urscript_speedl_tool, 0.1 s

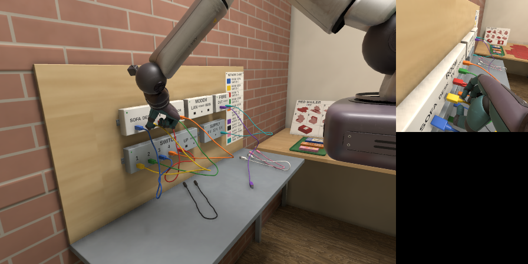R -146 166 751, -44 83 34, 62 0 79, 8, tips 18 30 107, 18 62 108, 6 43 74, -10 40 66, -21 39 60. Base. Camera 1278, -1 24 97, 100 4 0

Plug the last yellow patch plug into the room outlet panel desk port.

speedl(in_tool([0.000, 0.000, 0.000, 0.00, 0.00, 0.00]), a=5)
rq_move(247)
set_thumb([-0.001, 0.015, 0.000])
set_index([0.006, -0.013, 0.000])
set_middle([0.000, 0.000, 0.000])
set_ring([0.000, 0.000, 0.000])
set_little([0.000, 0.000, 0.000])
set_base([0.000, 0.000, 0.00])
